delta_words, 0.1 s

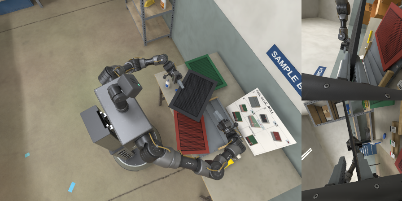R 428 1177 383, -47 0 88, 0 100 0, 27. L 206 1177 587, 44 0 -90, -1 100 0, 8. Base. Camera 2161, -3 92 38, 100 3 0

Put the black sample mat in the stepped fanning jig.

R left 3 away 5 L left 1 up 2 tipnear 1 tipright 1 close 8 B500500500
